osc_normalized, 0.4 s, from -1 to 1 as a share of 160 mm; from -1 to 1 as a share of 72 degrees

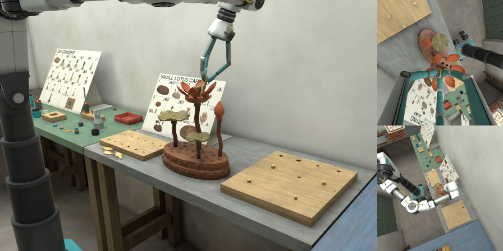R 536 -369 331, -19 28 -94, -54 77 34, 1, tips 0 -13 198, 4 1 199, -4 1 200. Base. Camera -303 -1208 543, 63 71 -31, 74 -68 -4

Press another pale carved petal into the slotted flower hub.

[0.000, 0.012, -0.047, 0.001, 0.002, -0.001, 0.87, 0.000, 0.000, 0.000, 0.000, 0.000, 0.000, 0.000, 0.000, 0.000, 0.000, 0.000, 0.000]
